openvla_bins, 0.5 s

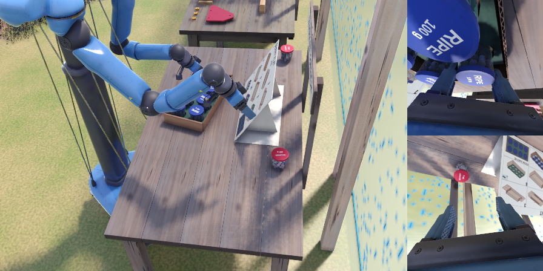R 154 -99 1481, 55 44 71, -35 -65 68, 77. L -7 -309 2057, 51 33 80, -59 -55 60, 65. Base. Camera 1304, -7 -70 -71

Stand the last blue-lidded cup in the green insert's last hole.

128 128 128 128 128 128 208 128 128 128 128 128 128 208 128 128 128
